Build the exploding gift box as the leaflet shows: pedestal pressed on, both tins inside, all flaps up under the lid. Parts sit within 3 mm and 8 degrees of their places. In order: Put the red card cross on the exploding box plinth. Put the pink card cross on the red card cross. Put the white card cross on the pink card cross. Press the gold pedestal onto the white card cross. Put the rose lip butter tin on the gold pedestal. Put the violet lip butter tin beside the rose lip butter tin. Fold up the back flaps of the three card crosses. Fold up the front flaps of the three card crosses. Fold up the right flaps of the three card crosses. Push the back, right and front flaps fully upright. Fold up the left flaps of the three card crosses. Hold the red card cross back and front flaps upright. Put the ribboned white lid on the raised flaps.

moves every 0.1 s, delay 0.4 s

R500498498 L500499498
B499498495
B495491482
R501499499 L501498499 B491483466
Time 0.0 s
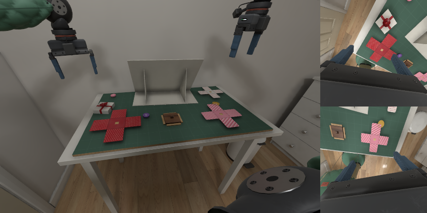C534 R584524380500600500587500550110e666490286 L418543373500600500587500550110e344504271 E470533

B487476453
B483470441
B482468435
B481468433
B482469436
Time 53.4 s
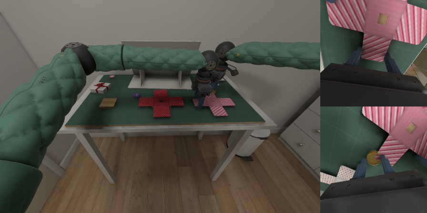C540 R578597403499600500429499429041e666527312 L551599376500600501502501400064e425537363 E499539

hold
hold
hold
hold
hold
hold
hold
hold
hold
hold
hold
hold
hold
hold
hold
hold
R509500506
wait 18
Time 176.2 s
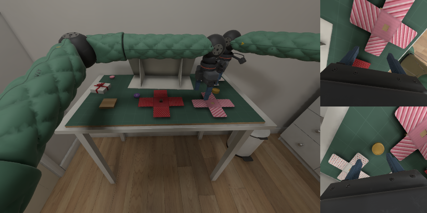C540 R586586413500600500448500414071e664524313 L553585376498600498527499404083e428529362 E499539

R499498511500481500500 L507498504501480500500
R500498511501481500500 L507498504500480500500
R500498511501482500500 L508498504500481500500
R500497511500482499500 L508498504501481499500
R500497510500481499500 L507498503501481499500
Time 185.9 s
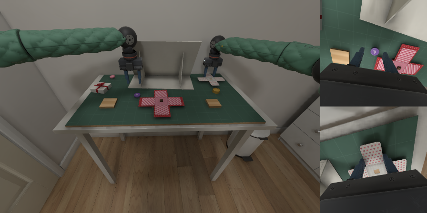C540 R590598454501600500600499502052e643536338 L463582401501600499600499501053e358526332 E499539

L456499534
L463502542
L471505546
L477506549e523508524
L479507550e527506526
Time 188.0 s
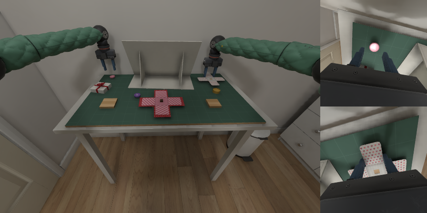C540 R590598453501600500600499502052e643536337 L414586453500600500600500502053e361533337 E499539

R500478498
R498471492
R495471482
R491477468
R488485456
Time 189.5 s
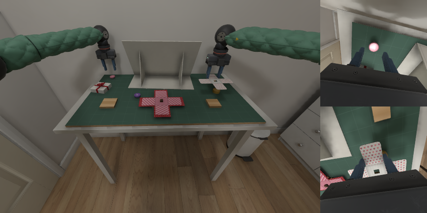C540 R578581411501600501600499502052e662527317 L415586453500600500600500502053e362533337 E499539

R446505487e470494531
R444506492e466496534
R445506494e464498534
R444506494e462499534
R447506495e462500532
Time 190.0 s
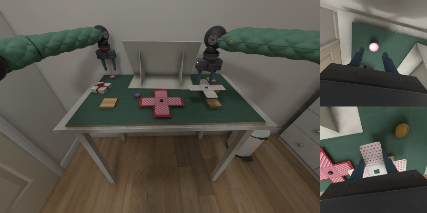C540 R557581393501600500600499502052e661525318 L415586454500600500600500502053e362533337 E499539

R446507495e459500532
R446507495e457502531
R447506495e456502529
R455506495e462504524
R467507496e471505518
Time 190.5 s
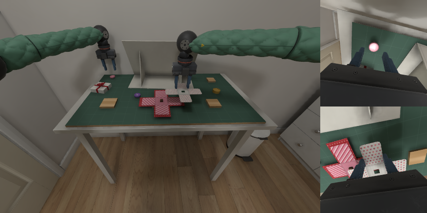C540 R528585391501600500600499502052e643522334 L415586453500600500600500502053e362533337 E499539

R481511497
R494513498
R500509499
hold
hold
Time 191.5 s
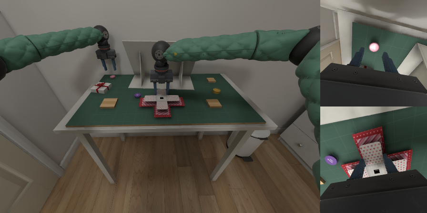C540 R503593389501600500600499502052e622523348 L415586453500600500600500502053e362533337 E499539

hold
R501498499
hold
R501499499
R500502499
R500506499
R500507499501500501500
R500507499
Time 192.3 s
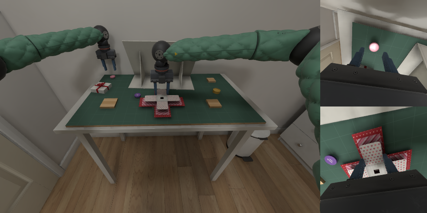C540 R504593389501600500600499502052e622523348 L415586453500600500600500502053e362533337 E499539

hold
R501500499500500500512
hold
hold
hold
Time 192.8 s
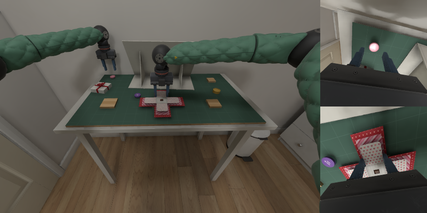C540 R503597389500600500600500502052e622525348 L415586453500600500600500502053e362533337 E499539

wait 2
R501489499
R502479499500500500495
R507473500e501491497
R514474501e507492494
R528482504e518500490
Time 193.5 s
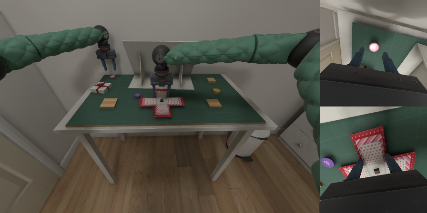C540 R503597389500600500600500502064e622525348 L415586453500600500600500502053e362533337 E499539

R541493507e527506486
R550498510e532510483
R552499510e532511482 L501498499
R552500509e530512482
R552499509e529511481
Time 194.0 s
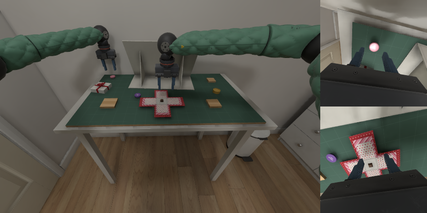C540 R512586390500600500600500502059e627520344 L415586453500600500600500502053e362533337 E499539

R552499509e527511481
R552499510e527512480
R553500510500500500500e525512480
R552500510e522510481
R553499510e520508481
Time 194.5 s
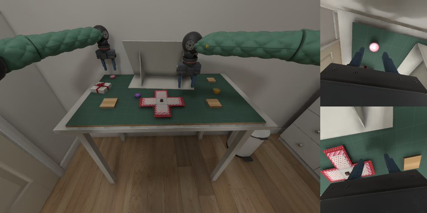C540 R539586396500600500600500502059e646524332 L415586453500600500600500502053e362533337 E499539

R552499510e519510482
R550499509e516510484
R547499509e513507486
R536499507
R524498504
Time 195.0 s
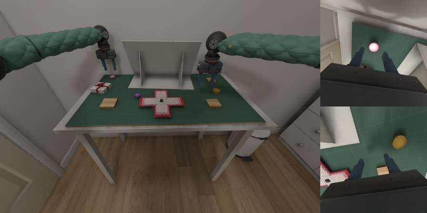C540 R567586402500600500600500502059e661528318 L415586453500600500600500502053e362533337 E499539

R510498501
hold
R499498499
hold
hold
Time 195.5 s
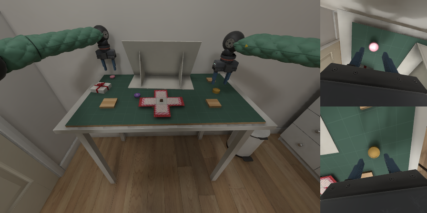C540 R587586406500600500600500502059e669531309 L415585454500600500600500502053e361533337 E499539

hold
R498498499
R497498499
hold
R499498499
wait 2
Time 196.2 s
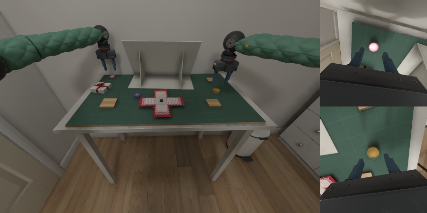C540 R587586406500600500600500502059e670531309 L415586454500600500600500502053e362533337 E499539

R499506500
R499515501500499500500
R500522501
R500523500
R500520499
R499515499
R499507499e495502507
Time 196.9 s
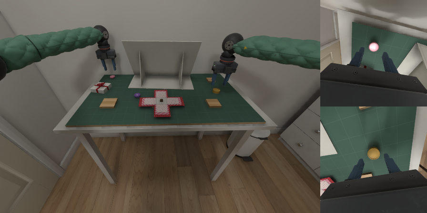C540 R587591406500600500600500503059e669534310 L415586454500600500600500502053e362533337 E499539

hold
hold
R499499499
R500499499500500500466
hold
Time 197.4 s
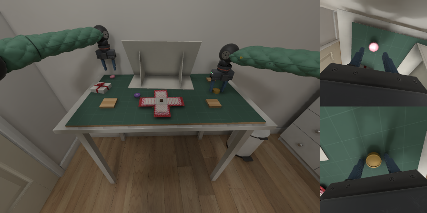C540 R587600406500600500600500503059e669536310 L415585454500600500600500502053e361533337 E499539

hold
R499498499
hold
hold
hold
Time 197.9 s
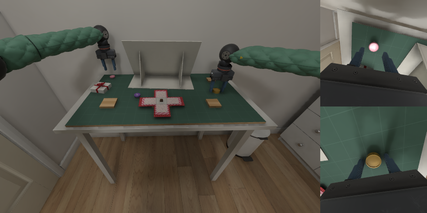C540 R587600406500600500600500503059e670536310 L415585454500600500600500502053e362533337 E499539

hold
R499488498
R497477497499500500500
R490471488495500502500
R481470478490500503500
R472468470486500505500e488489513
R466467465483500506500
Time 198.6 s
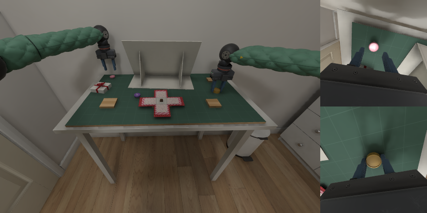C540 R587598406500600500600500503041e670535310 L415585454500600500600500502053e362533337 E499539

R464467466481500506500
R462466470480500507500
R460463479481500507500e475492526
R460463488482500506500e470490530
R459462496482500506500e465493534
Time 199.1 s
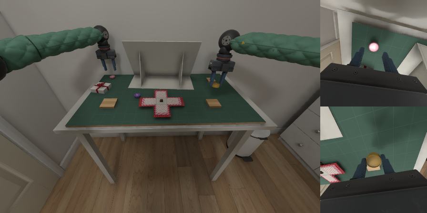C540 R576583395493598481600507502041e667530312 L415586454500600500600500502053e362533337 E499539

R460463501482500506500e463494534
R468471503486500505500
R479479502491500504500
R490489500
hold
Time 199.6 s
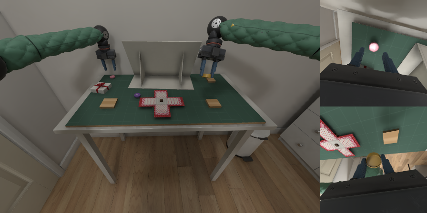C540 R555564386483585450598519498041e655525324 L415586454500600500600500502053e362533337 E499539

hold
hold
R500499499
hold
hold
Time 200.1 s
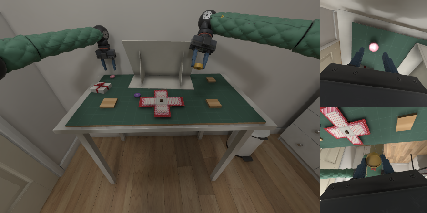C540 R545555387478575438597524495041e647523331 L415586453500600500600500502053e362533337 E499539

R501499499
hold
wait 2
R493505497503501499500
R484511495506502497500
R474519493511503495500e489496508
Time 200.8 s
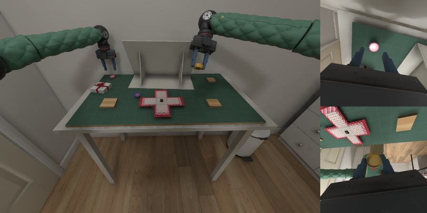C540 R546555387478575438597524495041e647523331 L415586453500600500600500502053e362533337 E499539

R467524492515504493500e486493509
R463526490517504493500e484492510
R462527490518504493500
R463527491518505493500
R464526492517505493500
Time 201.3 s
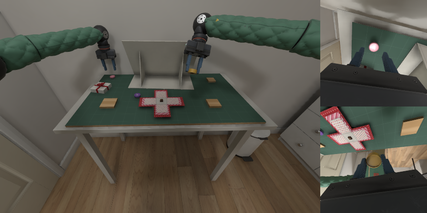C540 R537562385481583448598519494041e646522332 L415586453500600500600500502053e362533337 E499539

R463527491517504493500e469489517
R463526491517504493500e468486516
R467523492516504493500
R474519494513503495500
R485519495507502498500
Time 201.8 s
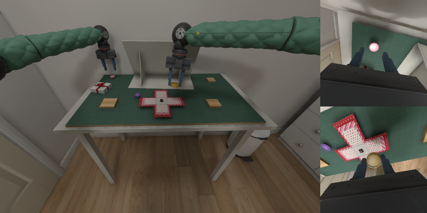C540 R517577381491597478599507490041e637516336 L415586453500600500600500502053e362533337 E499539

R495518497503501499500
R501511499
hold
hold
hold
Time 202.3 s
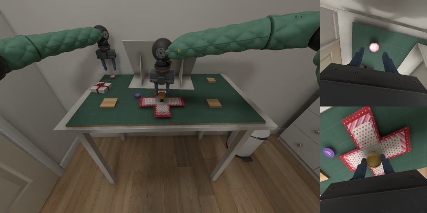C540 R504590378500600499599500485041e624510343 L415586453500600500600500502053e363533337 E499539

hold
hold
hold
hold
R502503500
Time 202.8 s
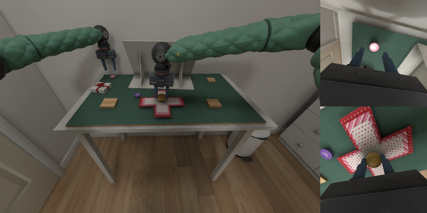C540 R504592378500600500599500485041e623511344 L415586453500600500600500502053e362533337 E499539

R502508501
R502510500e497509505
R501509499e498506504
R501509499501499500500
R501509499
R501509499500500500500
hold
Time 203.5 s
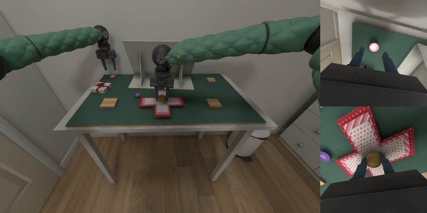C540 R504595378500600500599500485041e623513344 L415586453500600500600500502053e362533337 E499539

R501505499
R501502499
R501498499
R501496499
R501495499
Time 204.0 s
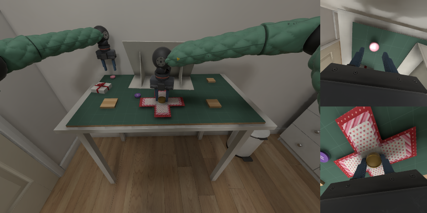C540 R504596379500600500599500486041e623513345 L415586454500600500600500502053e362533338 E499539

hold
hold
hold
hold
R501501499
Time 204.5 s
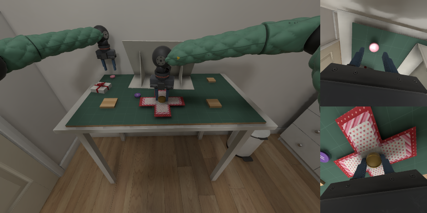C540 R504595378500600500599500486041e623513344 L415586453500600500600500502053e362533337 E499539

R501503499
hold
R501500499500500500514
hold
hold
hold
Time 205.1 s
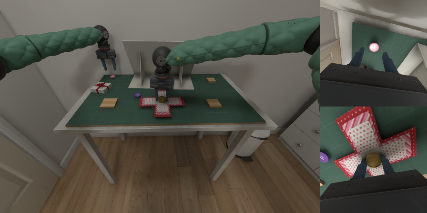C540 R504596378500600500599500486041e623513344 L415586453500600500600500502053e362533337 E499539

R500498499
hold
hold
hold
R501488499 L502507498
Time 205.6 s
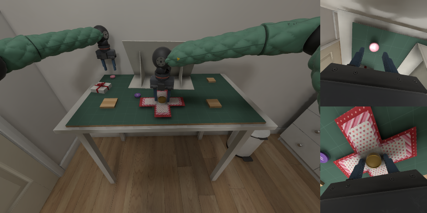C540 R504596378500600500599500486055e623513344 L415586453500600500600500502053e362533337 E499539

R502477499500500501505e501494497 L502516498500499501500
R506471500501501503500e508494493 L502521498
R512471501502501507500e521500488 L502521498
R521478501503502512500 L502519498
R528486502503503516500 L501516498
R531490503504503518500 L501508499
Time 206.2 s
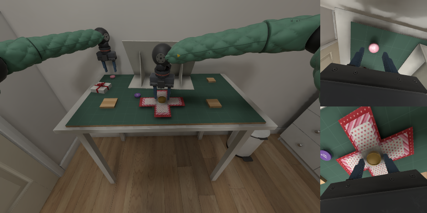C540 R504592378500600500599500486055e623511343 L415590453500600500600500502053e362534337 E499539

R531490503504503518500 L501501499501500500478
R531489503504503519500e548529466
R530489503504503519500
R530488503505503518500 L500499499
R531489503505503518500
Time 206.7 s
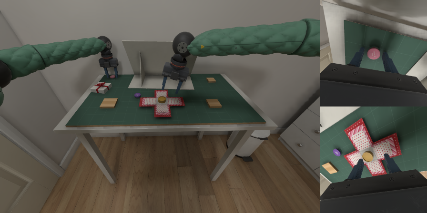C540 R515582380477597506596524482060e645517331 L415599453499600500600501503053e361539338 E499539

R532488504504504519500 L500499499499500500495
R531489503504503519500
R531488503504503519500e526526462
R530488503504503518500e523522463
R523490502504502513500 Le508501506
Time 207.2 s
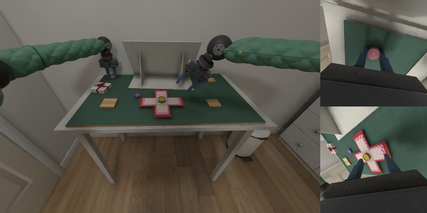C540 R531576382446583516581556481060e670532309 L415599453500600501600500503035e361539338 E499539

R515493501502502509500
R506495500501501505500
hold
hold
R499499499
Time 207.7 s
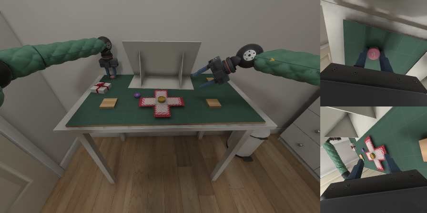C540 R548570384423559525556581482060e685545286 L415599453499600500600501502035e361538338 E499539

hold
hold
R498498499
R497498499 L498499499
hold
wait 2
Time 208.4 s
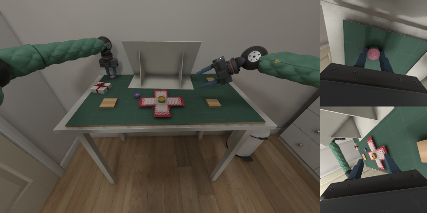C540 R549570384422557526554582482060e685546285 L415599453499600500600501503035e361538338 E499539

L499488499
L500477497
L503469490
L506469481e497488495
L512476467e489490489
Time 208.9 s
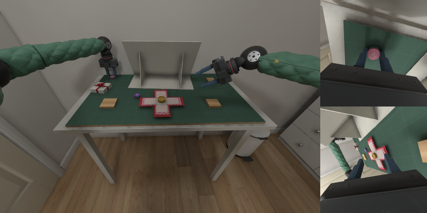C540 R549570384422557526554582482060e685546285 L415599453499600500600501502035e361538338 E499539

L518483455e484494486
L519488448e481497483
R499499499 L520488447e482497483
L523489447e486497486
L527490449e490496489
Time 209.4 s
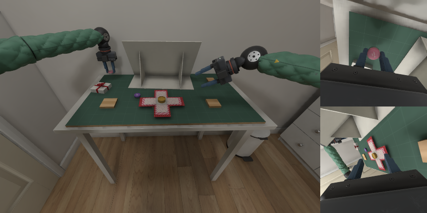C540 R549570384422557526554582482060e685546285 L419586443499600501600501503035e354531331 E499539

L532492454e497497496
L538494458e503497502
L544497463e510496509
L547500469e516497515
L551502472e522497520
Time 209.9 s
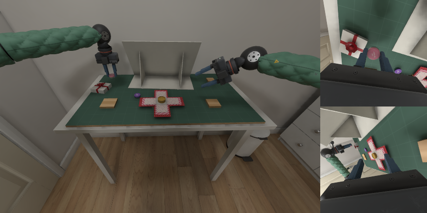C540 R549570385422557526554582482060e685546286 L432580416499600501600501503035e346528323 E499539

L551503475e525498522
L551503477e528499524
L553503476e529498524
L551503477e532497524
L551503477e533496523
